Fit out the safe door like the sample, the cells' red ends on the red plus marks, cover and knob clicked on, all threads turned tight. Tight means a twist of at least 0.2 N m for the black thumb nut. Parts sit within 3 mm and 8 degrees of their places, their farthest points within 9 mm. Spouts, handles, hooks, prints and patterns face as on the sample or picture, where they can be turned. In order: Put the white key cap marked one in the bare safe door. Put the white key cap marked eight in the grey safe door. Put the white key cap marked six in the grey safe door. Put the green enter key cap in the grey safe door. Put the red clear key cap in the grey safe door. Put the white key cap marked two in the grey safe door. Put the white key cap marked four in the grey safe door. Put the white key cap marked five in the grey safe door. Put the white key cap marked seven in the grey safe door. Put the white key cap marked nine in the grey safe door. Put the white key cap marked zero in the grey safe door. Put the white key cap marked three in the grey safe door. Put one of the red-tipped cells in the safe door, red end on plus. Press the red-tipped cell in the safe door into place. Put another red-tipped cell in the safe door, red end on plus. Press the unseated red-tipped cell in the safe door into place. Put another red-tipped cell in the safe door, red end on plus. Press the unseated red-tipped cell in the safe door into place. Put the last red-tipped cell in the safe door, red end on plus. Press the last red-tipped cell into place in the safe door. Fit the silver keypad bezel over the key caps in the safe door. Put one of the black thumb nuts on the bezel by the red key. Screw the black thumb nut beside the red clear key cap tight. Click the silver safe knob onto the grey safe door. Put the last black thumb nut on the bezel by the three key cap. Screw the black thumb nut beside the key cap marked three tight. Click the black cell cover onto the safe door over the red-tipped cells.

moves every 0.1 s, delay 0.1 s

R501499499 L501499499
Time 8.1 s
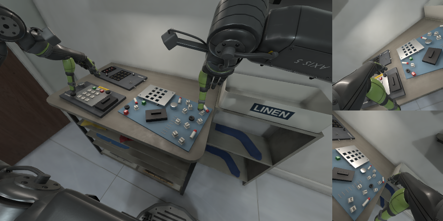C544 R529560323500600501532500595096t515488623i521606624m504606625r487607622l472604602e594526274 L426562348499600500467500405096t515512623i521394624m504394625r487393622l472396602e378558279 E519544

Rm500498500
Ri498500500m500481499r500489501l500498501
Ri496500500m500456485r500458494l502476507
Ri495500500m502446462r502437467l506446496
Rm502461457r503451448l507440468
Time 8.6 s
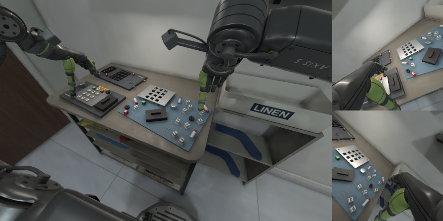C544 R529560323500600500532500595085t515488623i518605624m504570616r487574619l473587608e594526274 L426562348500600500467500405096t515512623i521394624m504394625r487393622l472396602e378558279 E519544

Ri498500500m502484471l505464455
Rl501491466
Rm500499494l500501485
Rm500500495r500501495
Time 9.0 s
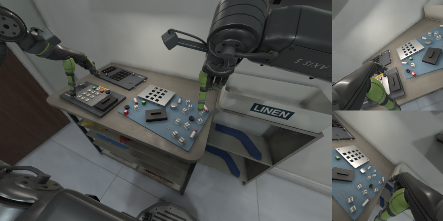C544 R529560323500600500532500595072t515488623i515605624m506543579r490539571l479538563e594526274 L426562348500600500467500405096t515512623i521394624m504394625r487393622l472396602e378558279 E519544

Rl500500497 B501501500
B502505501
B504511503
L499499500 B506517505
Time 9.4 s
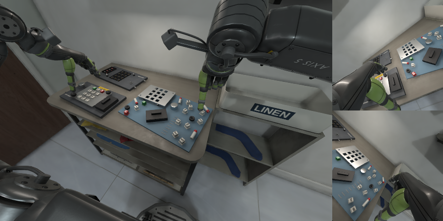C544 R529560323499600501532500595072t515488623i515606624m506544574r490540566l478539560e594526274 L425562348499600500467500405096t515512623i521394624m504394625r487393622l472396602e378558279 E519544

B507522506
B509527507
B511532509
B513536510
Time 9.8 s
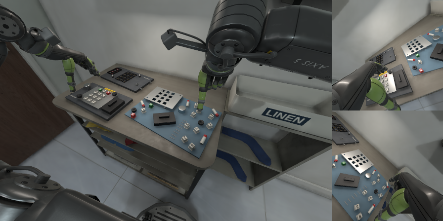C544 R529560323500600501532500595072t515488623i515606624m506544574r490540566l478539559e595526273 L425562348500600500467500405096t515512623i521394624m504394625r487393622l472396602e379558279 E519544

B514540511
B516545512
B517549513
B518552514
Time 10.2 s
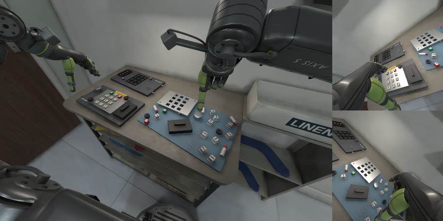C544 R529560323500600501532500595072t515488623i515606624m506544574r490540566l478539559e596526272 L425562348499600500467500405096t515512623i521394624m504394625r487393622l472396602e380558278 E519544

B519555515
B520558516
B520561517
B521563517
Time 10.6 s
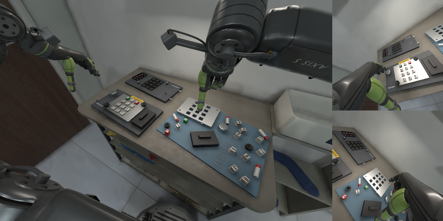C544 R529560323500600500532500595072t515488623i515606624m506544574r490540566l478539559e596526271 L425562348499600500467500405096t515512623i521394624m504394625r487393622l472396602e381558278 E519544

B522564517
B522564517
B522565518
B522565518
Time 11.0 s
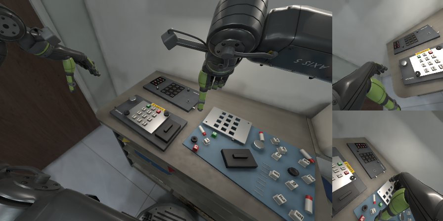C544 R529560323500600500532500595072t515488623i515606624m506544574r490540566l478539559e597526271 L426562347500600500467500405096t515512623i521394624m504394625r487393622l472396602e381558277 E519544

B522565518
B522564517
B522563517
B521561517
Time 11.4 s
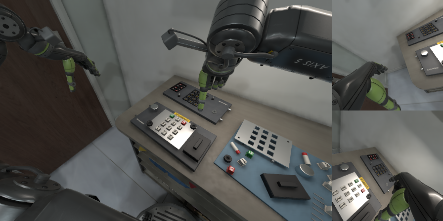C544 R529560323500600500532500595072t515488623i515606624m506544574r490540566l478539559e597526271 L426562347500600500467500405096t515512623i521394624m504394625r487393622l472396602e381558277 E519544

B520558516
B519556515
B518553514
B517550514
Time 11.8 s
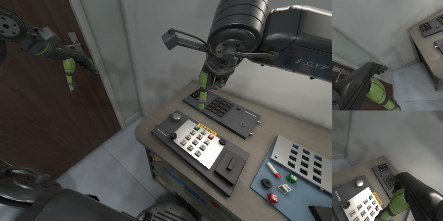C544 R530560322500600500532500595072t515488623i515606624m506544574r490540566l478539559e597526271 L426562347500600500467500405096t515512623i521394624m504394625r487393622l472396602e381558277 E519544

B516545513
B515541511
B513537510
B511533509
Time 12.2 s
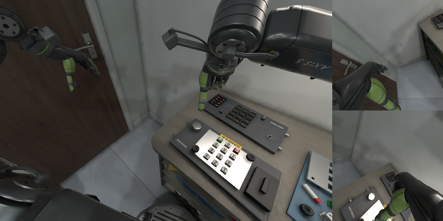C544 R530560322500600500532500595072t515488623i515606624m506544574r490540566l478539559e597526272 L426562347500600500467500405096t515512623i521394624m504394625r487393622l472396602e380558277 E519544

B509528508
B508523506
R501499498 B506517504
B505512503
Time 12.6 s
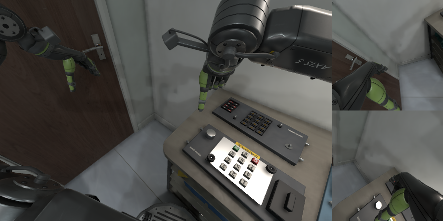C544 R530560322500600500532500595072t515488623i515606624m506544574r490540566l478539559e596526273 L426562347500600500467500405096t515512623i521394624m504394625r487393622l472396602e379558278 E519544

B503506502
hold
hold
hold
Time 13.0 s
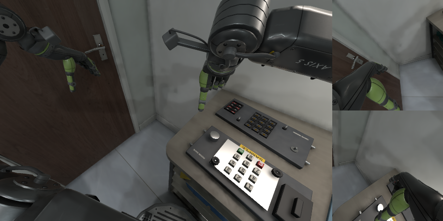C544 R530560322500600500532500595072t515488623i515606624m506544574r490540566l478539559e595526274 L426562347499600500467500405096t515512623i521394624m504394625r487393622l472396602e378558278 E519544

hold
hold
hold
hold
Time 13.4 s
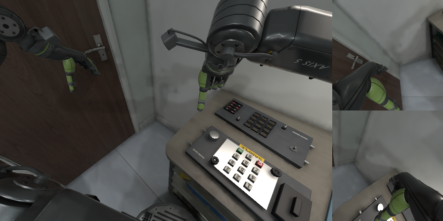C544 R529560323500600500532500595072t515488623i515606624m506544574r490540566l478539559e594526274 L426562348500600500467500405096t515512623i521394624m504394625r487393622l472396602e378558279 E519544

hold
E494499
E476497
E447494
E414490
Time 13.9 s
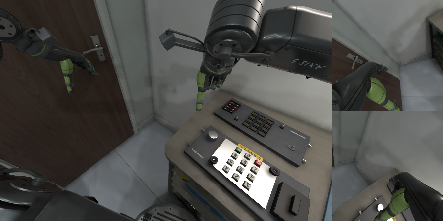C544 R527560323500600500530500596072t515488623i515606624m506544574r490540566l478539559e593526277 L422562345500600500470500405096t515512623i521394624m504394625r487393622l472396602e376558275 E517544

E384486
E361483
E349481
E348481
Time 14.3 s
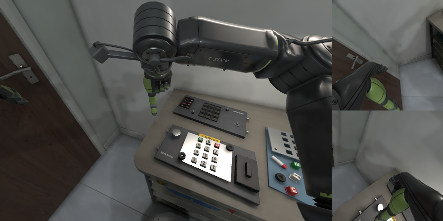C541 R483562325499600500487500599072t515488623i515606624m506544574r490540566l478539559e563527310 L379563301500600500513500401096t515512623i521394624m504394625r487393622l472396602e367559218 E492541

E359483
E380485
E409489
E444493
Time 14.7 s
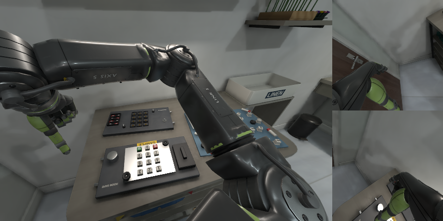C537 R429564296499600500432500573072t515488623i515606624m506544574r490540566l478539559e502529330 L358565216500600500568500427096t515512623i521394624m504394625r487393622l472396602e396561142 E457537

hold
hold
hold
hold
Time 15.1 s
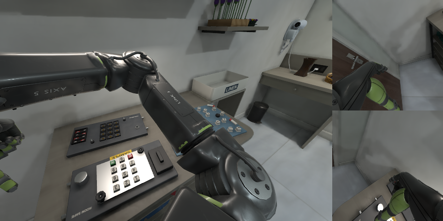C535 R417564281499600500419500559072t515488623i515606624m506544574r490540566l478539559e482530328 L362566189500600500581500441096t515512623i521394624m504394625r487393622l472396602e414562123 E446535

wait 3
R501500500
R502501499498500500500
R503502497495500499500
R504504495493500499500
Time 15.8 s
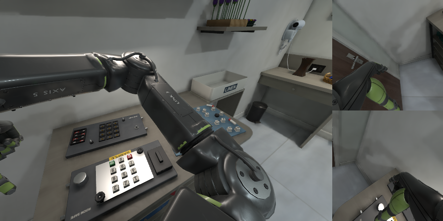C535 R417565280500600498419501558072t515488623i515606624m506544574r490540566l478539559e482530328 L363566188500600500581500441096t515512623i521394624m504394625r487393622l472396602e414562123 E446535

R505506493490501498500
R506507492487501497500
R507507490485502497500
R508508488483502497500
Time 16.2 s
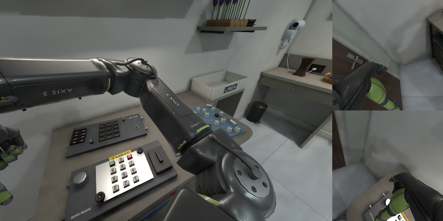C535 R418568276503598482420513558072t515488623i515606624m506544574r490540566l478539559e482534331 L363566188500600500581500441096t515512623i521394624m504394625r487393622l472396602e414562123 E446535

R509508486480503496500
R510506486478504495500
R512504485476504494500
R513502485474505493500
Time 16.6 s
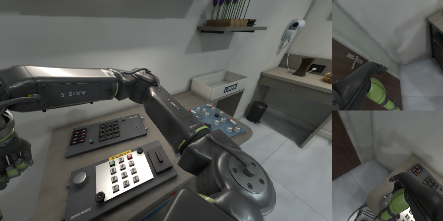C535 R422570269508588453424536555072t515488623i515606624m506544574r490540566l478539559e483542335 L362566188500600500581500441096t515512623i521394624m504394625r487393622l472396602e414562123 E446535

R514499485471506491500
R515495486470507490500e509535511
R515491488469508489500
R515488492467509487500
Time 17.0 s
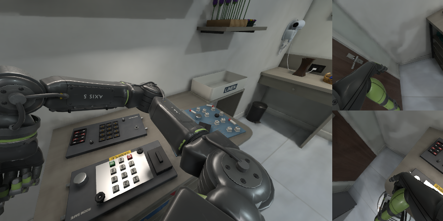C535 R428569261511559420436566539072t515488623i515606624m506544574r490540566l478539559e487556340 L362566188500600500581500441096t515512623i521394624m504394625r487393622l472396602e414563123 E446535

R515485496466510486500
R515481500465511484500e521538508
R515478505464511482500e523539506
R514477511463511481500e526538504
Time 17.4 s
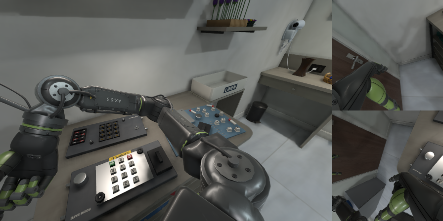C535 R434560259504509401458590507072t515488623i515606624m506544574r490540566l478539559e495570343 L362566188500600500581500441096t515512623i521394624m504394625r487393622l472396602e414562123 E446535

R512475518463511479500e530535503
R511476525462511477500e532534501
R511477531462510477500e535532499
R511479537462509476500e538531497
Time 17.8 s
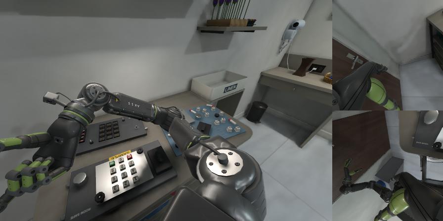C535 R438547268482457411485590459072t515488623i515606624m506544574r490540566l478539559e508585345 L362566188500600500581500441096t515512623i521394624m504394625r487393622l472396602e414562123 E446535

R510481542462508474500e540526496
R510485545461507473500e542522495
R510489549461506473500e544519493
R510494551461505474500e544515491
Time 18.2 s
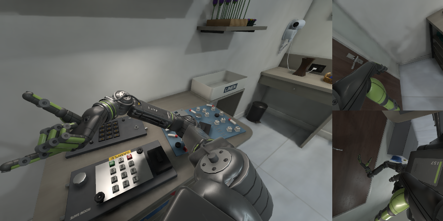C535 R440539288450430449507555417072t515488623i515606624m506544574r490540566l478539559e525596344 L362566188500600500581500441096t515512623i521394624m504394625r487393622l472396602e414562123 E446535

R510498551461504474500e544510491
R511502550461503473500e544505490
R511505548461501474500
R511508545461500475500
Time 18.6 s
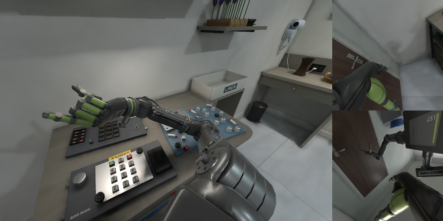C535 R443539311421440492513495401072t515488623i515606624m506544574r490540566l478539559e544600340 L362566188500600500581500441096t515512623i521394624m504394625r487393622l472396602e414562123 E446535

R510510543460500475500
R509511541459500476500
R508512541456500478500
R508514542452500480500e526492490
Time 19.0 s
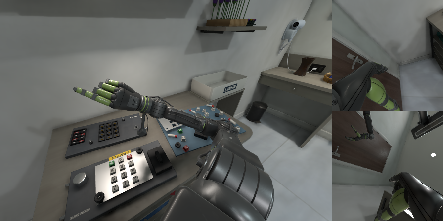C535 R447545331404477517501437422072t515488623i515606624m506544574r490540566l478539559e561596336 L362566188500600500581500441096t515512623i521394624m504394625r487393622l472396602e414562123 E446535

R508516542450501482500e523493490
R510519541450503483500
R513523539452505484500
R516527536456506485500
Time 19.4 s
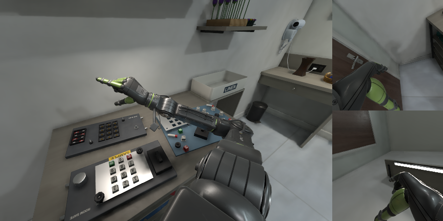C535 R451554348404518520478404485072t515488623i515606624m506544574r490540566l478539559e571592332 L362565188500600500581500441096t515512623i521394624m504394625r487393622l472396602e414562123 E446535

R519529531462507484500e514504486
R523530525469507482500e512505486
R526529518477506480500e511504488
R527527513485505479500e510502490
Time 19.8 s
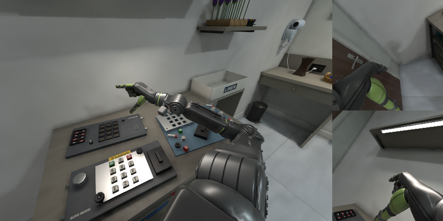C535 R460569360414550511457418537072t515488623i515606624m506544574r490540566l478539559e577593326 L362566188500600500581500441096t515512623i521394624m504394625r487393622l472396602e414563123 E446535

R529524509491503479500e509499492
R530521505495500479500e509496493
R532519502498498479500e508496494
R533515500500497479500e507495495
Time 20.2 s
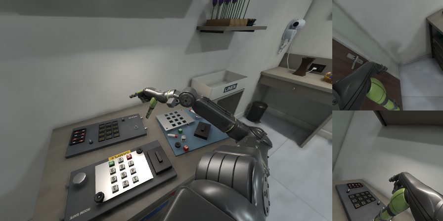C535 R473579363433575505436440547072t515488623i515606624m506544574r490540566l478539559e582593322 L362565188500600500581500441096t515512623i521394624m504394625r487393622l472396602e414562123 E446535

R533513498501495479500
R532511495502493481500
R532509493502492482500
R532506492502491483500
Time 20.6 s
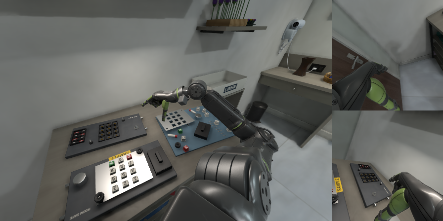C535 R489586361457590503418460540072t515488623i515606624m506544574r490540566l478539559e584592320 L362565188500600500581500441096t515512623i521394624m504394625r487393622l472396602e413562123 E446535

R531504491502491485500e506493497
R529503490501491487500e505495497
R528502490501490487500e505495498
R526500490501490488500e504494499
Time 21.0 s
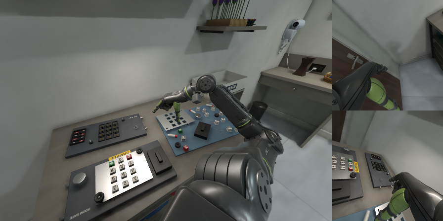C535 R503588356477597501407477528072t515488623i515606624m506544574r490540566l478539559e587590318 L362565188500600500581500441096t515512623i521394624m504394625r487393622l472396602e413562123 E446535

R524499491501491490500e504495498
R521499491500492492500e503496498
R519499492500492492500e504496498
R517499493500493493500
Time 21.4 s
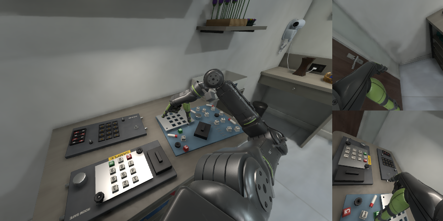C535 R514588352490600500402491515072t515488623i515606624m506544574r490540566l478539559e588588317 L362565188500600500581500441096t515512623i521394624m504394625r487393622l472396602e413562123 E446535

R514499494500494494500
R511498495500495496500
R509498496500496497500
R507499497500497497500
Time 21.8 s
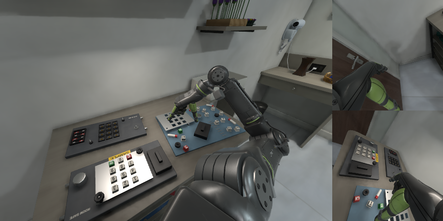C535 R520587349498600500400498506072t515488623i515606624m506544574r490540566l478539559e589588316 L362565188500600500581500441096t515512623i521394624m504394625r487393622l472396602e413562123 E446535

hold
R500499500
hold
hold
hold
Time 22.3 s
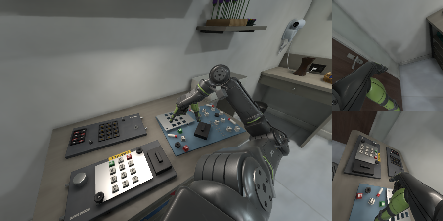C535 R522587349500600500400500504072t515488623i515606624m506544574r490540566l478539559e589587316 L362565188500600500581500441096t515512623i521394624m504394625r487393622l472396602e413562123 E446535

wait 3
R499499501
hold
hold
Rt500503501i500497501
Rt500512502i500489502
Rt500511501i500489501
Rt500512500i500487500
Rt500509500i500489500
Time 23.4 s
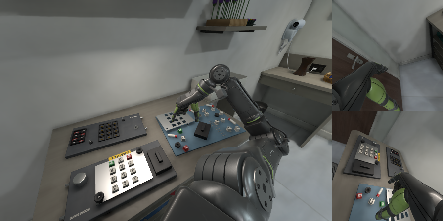C535 R522587349500600500400500504057t515498625i515595626m506544574r490540566l478539559e589587316 L362565188500600500581500441096t515512623i521394624m504394625r487393622l472396602e413562123 E446535

Rt500511500i500488500
Rt500512500i500488500
Rt500510500i500488500
Rt500510500i500488500
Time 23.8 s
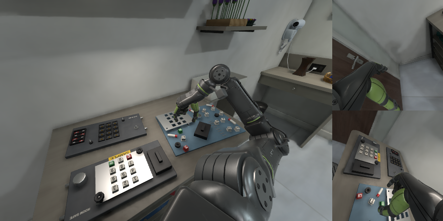C535 R522587349500600500400500504036t515511625i515580625m506544574r490540566l478539559e589587316 L362565188500600500581500441096t515512623i521394624m504394625r487393622l472396602e413562123 E446535

Rt500509500i500495500
Rt500509500i500495500
Rt500506498i500490498
Rt500502500i500497500
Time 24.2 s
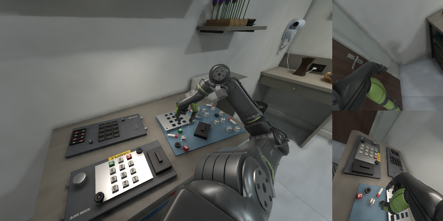C535 R522587349500600500400500504019t515523625i516570626m506543574r490540566l478539559e589587316 L362565188500600500581500441096t515512623i521394624m504394625r487393622l472396602e413562123 E446535

Rt501510498i501491498r500500499
Rt503527491i504477491m500500497r500500497l501501498
Rt500502500i500498500m500501500r500501500l501500500
Rt499490503i498512503m500500501r500500501
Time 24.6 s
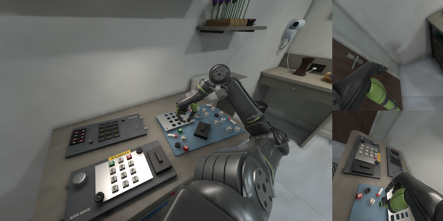C535 R522587349500600500400500504000t516537622i517555622m506543573r490540565l479539559e589587316 L362565188500600500581500441096t515512623i521394624m504394625r487393622l472396602e413562123 E446535

R499500501i497514504l500500501
R499501501t499494501
R499507501
R500515501
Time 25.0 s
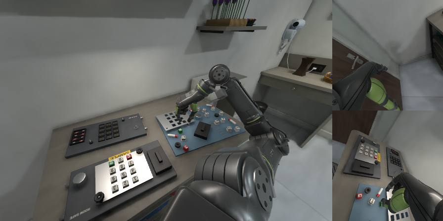C535 R521587349500600500400500504012t515528624i515566625m506544574r490540566l479539559e589587316 L362565188500600500581500441096t515512623i521394624m504394625r487393622l472396602e413562123 E446535

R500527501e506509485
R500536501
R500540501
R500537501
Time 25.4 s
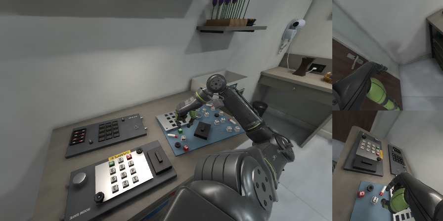C535 R522598349500600500400500504013t515527624i515566625m506544574r490540566l479539559e591591311 L362565188500600500581500441096t515512623i521394624m504394625r487393622l472396602e413562123 E446535

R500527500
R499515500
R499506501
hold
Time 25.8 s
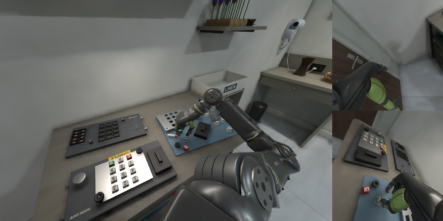C535 R522610349500600500400500504013t515527624i515566625m506544574r490540566l479539559e592596305 L362565188500600500581500441096t515512623i521394624m504394625r487393622l472396602e413562123 E446535

hold
hold
R501497500499500500500
R506490500499499500500e503494501
R513479500499498500500e504490502
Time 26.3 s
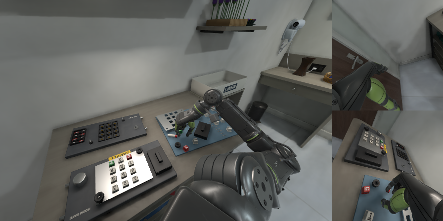C535 R522610349500600500400500504013t515527624i515566625m506544574r490540566l479539559e592596305 L362565188500600500581500441096t515512623i521394624m504394625r487393622l472396602e413562123 E446535

R519470498500496499500e505487503
R522464495500495499500e505485504
R521462493500494500500e505484504
R518465493500494500500e504486504
